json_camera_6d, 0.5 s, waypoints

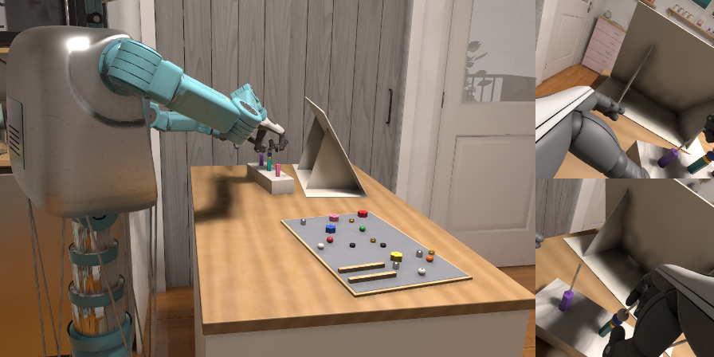R 8 -83 1637, -8 90 42, 94 -7 33, 20, tips 17 22 107, 17 71 108, 7 44 73. L -63 -115 1792, 47 58 -67, -82 2 -57, 96, tips 15 12 123, 21 -106 124, 4 -106 125. Base. Camera 463, 2 -96 -27
{"right": {"position": [0.008, -0.083, 1.637], "rotation": [-0.329, -0.422, 0.845, 0.941, -0.072, 0.331], "gripper": 0.020, "thumb": [0.017, 0.022, 0.107], "index": [0.017, 0.071, 0.108], "middle": [0.007, 0.044, 0.073]}, "left": {"position": [-0.063, -0.115, 1.792], "rotation": [0.319, -0.816, -0.483, -0.822, 0.016, -0.570], "gripper": 0.096, "thumb": [0.015, 0.012, 0.123], "index": [0.021, -0.106, 0.124], "middle": [0.004, -0.106, 0.125]}, "base": [0.000, 0.000, 0.000]}

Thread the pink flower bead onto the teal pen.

{"right": {"position": [0.019, -0.248, 1.574], "rotation": [-0.414, -0.410, 0.813, 0.906, -0.096, 0.413], "gripper": 0.021, "thumb": [0.017, 0.022, 0.107], "index": [0.017, 0.072, 0.107], "middle": [0.007, 0.044, 0.073]}, "left": {"position": [-0.063, -0.115, 1.792], "rotation": [0.319, -0.816, -0.483, -0.822, 0.016, -0.570], "gripper": 0.096, "thumb": [0.015, 0.012, 0.123], "index": [0.021, -0.106, 0.124], "middle": [0.004, -0.106, 0.125]}, "base": [0.000, 0.000, 0.000]}
